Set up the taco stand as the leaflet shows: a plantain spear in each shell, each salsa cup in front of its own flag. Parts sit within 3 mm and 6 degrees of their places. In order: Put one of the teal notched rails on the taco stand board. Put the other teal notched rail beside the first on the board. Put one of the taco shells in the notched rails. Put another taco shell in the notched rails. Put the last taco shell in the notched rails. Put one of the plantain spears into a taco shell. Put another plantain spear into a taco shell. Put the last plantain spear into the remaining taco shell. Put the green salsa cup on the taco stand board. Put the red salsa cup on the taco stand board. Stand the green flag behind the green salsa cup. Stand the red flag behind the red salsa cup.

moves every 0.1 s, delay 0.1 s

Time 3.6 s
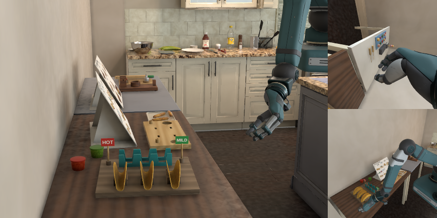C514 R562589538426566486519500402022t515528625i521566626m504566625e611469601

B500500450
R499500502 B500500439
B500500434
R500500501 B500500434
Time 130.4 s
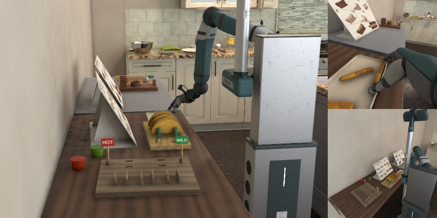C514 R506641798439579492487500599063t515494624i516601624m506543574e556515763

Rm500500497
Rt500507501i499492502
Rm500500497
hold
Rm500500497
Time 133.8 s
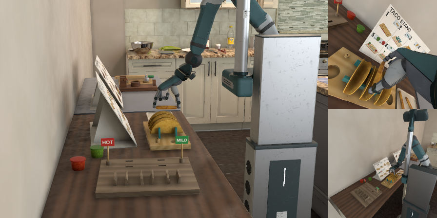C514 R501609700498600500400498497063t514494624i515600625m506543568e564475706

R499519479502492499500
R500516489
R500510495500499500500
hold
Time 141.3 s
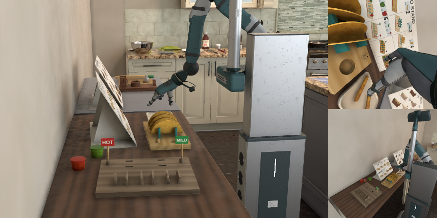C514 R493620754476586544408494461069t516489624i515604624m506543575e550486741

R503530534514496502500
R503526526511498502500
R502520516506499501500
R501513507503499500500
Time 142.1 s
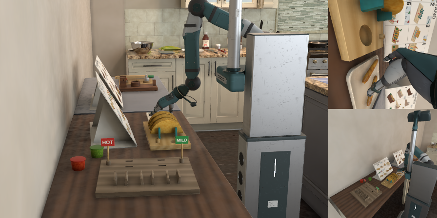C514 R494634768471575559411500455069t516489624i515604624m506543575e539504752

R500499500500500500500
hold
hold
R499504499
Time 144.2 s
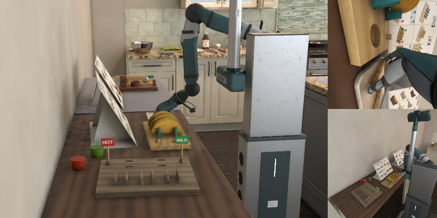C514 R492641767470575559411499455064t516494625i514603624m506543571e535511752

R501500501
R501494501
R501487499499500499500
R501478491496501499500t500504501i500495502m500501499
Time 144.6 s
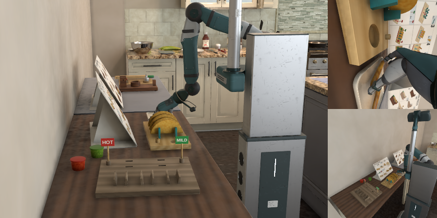C514 R493640767470575559411500455065t515493624i515601625m506543569e536510752

R501471482492503498500t500505501
R501468474488504498500
R502469467485505497500
R502471465484506496500
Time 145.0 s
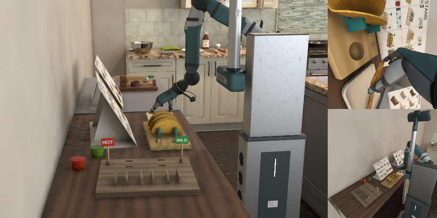C514 R493628758475584549409496459064t515493624i515601625m506544568e542497747

R502473464485506495500
R502474463485506495500
R502476462485507495500
R501479462486507494500t501504501
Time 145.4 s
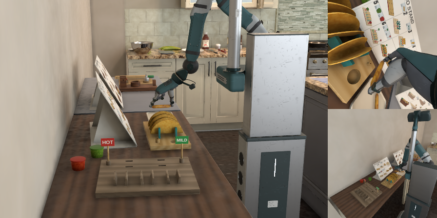C514 R495616742484594530405494469065t515493624i515601625m506544568e551484738

R501483462486507494500
R501491466488506494500
R502501471491505495500
R501512479493504496500
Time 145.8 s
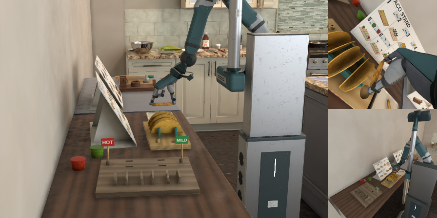C514 R496611727495599513402498479065t516493624i515601625m506544568e558477732

R500519486496503498500
R500518492498501499500
R500513496
R501506499
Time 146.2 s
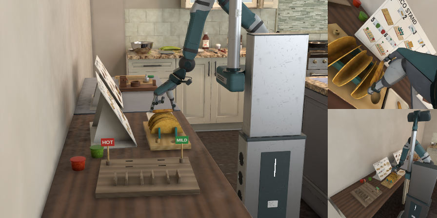C514 R496618722499600508402500482065t516493624i515601625m506544568e554481729

hold
hold
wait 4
R501506500500500501500
R502512500500500502500
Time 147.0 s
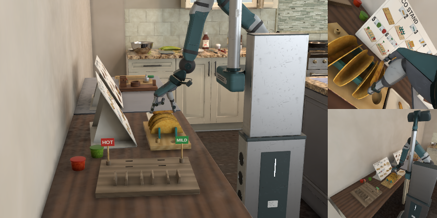C514 R496619722498600508402500482065t516493624i515601625m506544568e552483728

R502515500
R501515500
R501514500
R500512500t501505501i499496501
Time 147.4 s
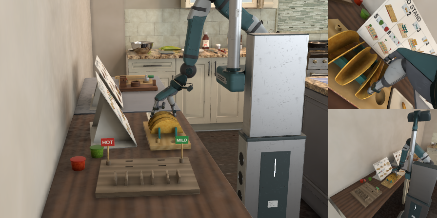C514 R497625722497600508402498482065t516493624i515601625m506544568e548487728

R500510500
R500508500
hold
hold
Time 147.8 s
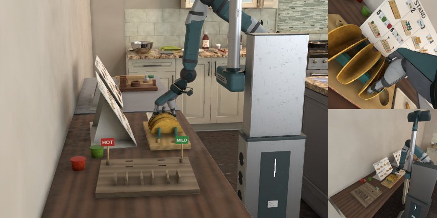C514 R497630722497600508402498482064t517493624i514601625m506544568e545491728

hold
R501500500t500504501
Rt500502501i500498501
Rt500499500i500501500
Rt500498500i500503499
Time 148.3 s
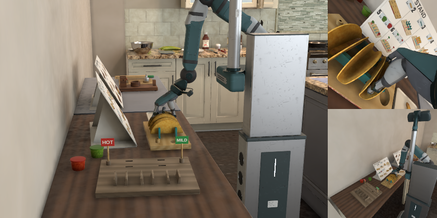C514 R497630722497600508402498482065t517493624i514601625m506544568e544491728

Rt500497499i500504499
hold
Rt500497499m500500503
Rt499498499i501501499m500499504
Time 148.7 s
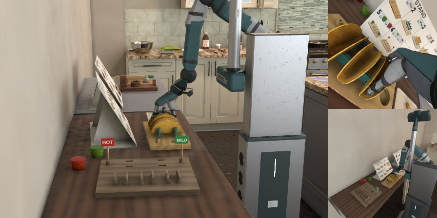C514 R497630722497600508402498482069t517490624i514604624m506544568e544491728

Rm500499505
hold
Rm500500502
hold
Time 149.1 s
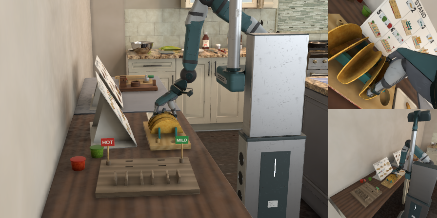C514 R497630722497600508402498482069t516488623i515601625m506543573e544491728

hold
Rm500500501
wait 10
R500493500
R500485500
R500479500
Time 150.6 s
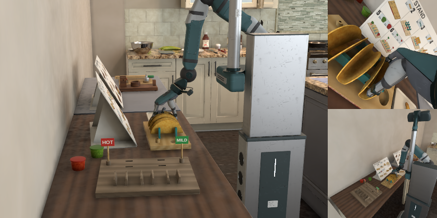C514 R497628722497600508402498482069t516488623i515601625m506543574e545490728

R501476500500500501500t499501501i500503499
R502476498503496502500
R503479496506491503500
R503482495508488504500
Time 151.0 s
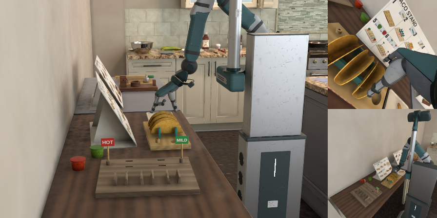C514 R497618721494599510403496478069t515488623i515601625m506543574e552483728

R503484494509487505500
R504486494509487505500
R504487494509487505500
R504490495508489504500
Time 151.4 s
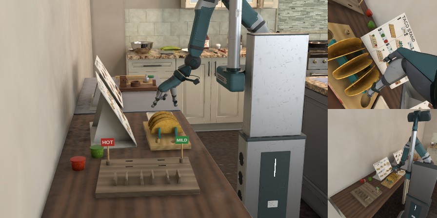C514 R498611719484596521409494459068t515489623i515602625m506543574e558478727

R503492496506492503500
R502495497504494502500
R501497498503496502500
R501498499
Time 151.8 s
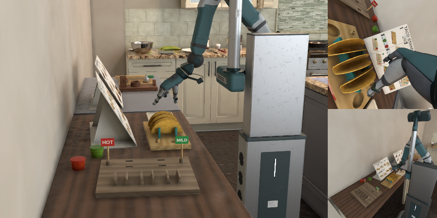C514 R499608718477593527415494448068t515489623i515602625m506543574e561475726

hold
hold
hold
B503500500
B511500500
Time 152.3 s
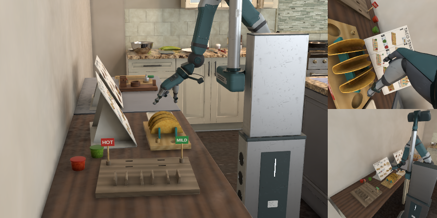C514 R499607718476593527415493447068t515489623i515602625m506543574e562475726

B522500500
B534500500
B544500500
B553500500
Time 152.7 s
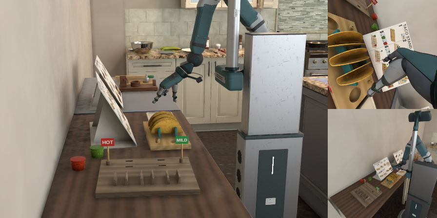C514 R498607726476593528415494447068t515489623i515602625m506543574e560475734

B559500500
B563500500
B565500500
R500500500 B566500500
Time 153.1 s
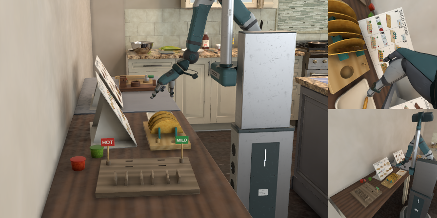C514 R495608751476593527415493447068t515489623i515602625m506543574e557475759

B563500500
B558500500
B551500500
B543500500
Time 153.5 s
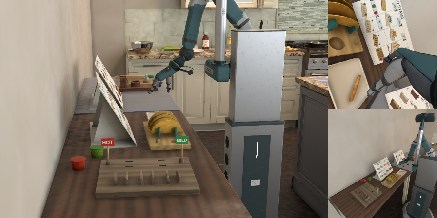C514 R491608779476593527415493447068t515489623i515602625m506543574e553475786

B532500500
B521500500
B509500500
hold
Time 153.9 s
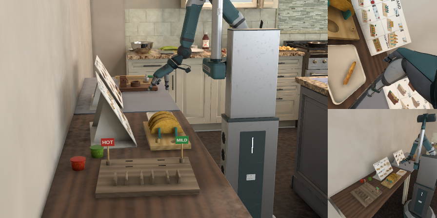C514 R489608793476593527415493447068t515489623i515602625m506543574e552475800

hold
R501503499501498501500 B500500500
R501508499502496501500
R502515496505494502500
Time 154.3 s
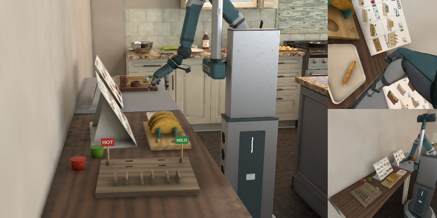C514 R489608793475593528416493446068t515489623i515602625m506543574e551476801

R504521493507491504500
R505525492508489505500
R505528492509488505500
R504528493509488505500
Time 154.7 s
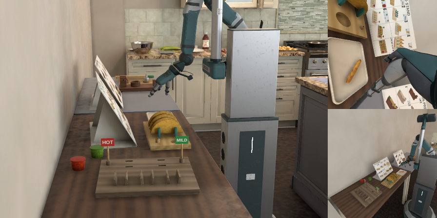C514 R490616791467588533424495436068t515489623i515602625m506543574e543483798

R504528493508489505500
R505526493507491504500
R504523495505493503500
R502517497503496502500
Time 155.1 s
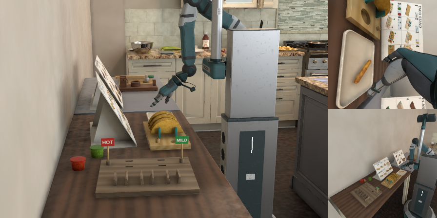C514 R492628788455581537435499424068t515489623i515602625m506543574e533495793

R501511498502498501500
R501505499
hold
hold
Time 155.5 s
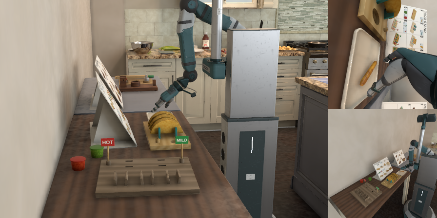C514 R492633788452579538438500421068t515489623i515602625m506543574e530501792

hold
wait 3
R500505501500500501500
R499510502
R499514502
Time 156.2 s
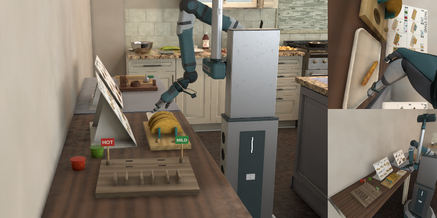C514 R492635788452579538438500421068t515489623i515602625m506543574e529502792

R500516501
R500513501
R500509500
hold
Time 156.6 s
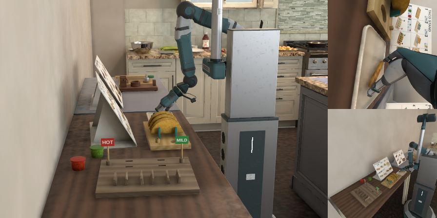C514 R492641788452579538438500422068t515489623i515602625m506543574e526508791

R500501500
Rt500506501i500495500
hold
Rt500502501i501500500
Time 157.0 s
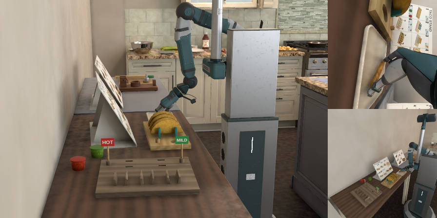C514 R492641788452579538438500422067t515489623i515600626m506543574e525509791

R501500500500500500500t501506502i501500500m500500498
Rm500500497
Ri500499500m500500497
Rm500500497
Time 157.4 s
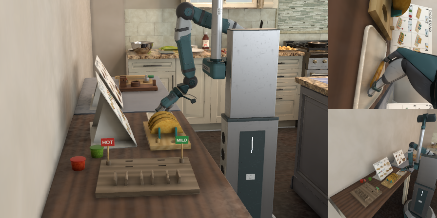C514 R492641788452579538438500422067t515489623i515599626m506543572e525509791

hold
hold
R500493500m500500498
R499484501499501500500
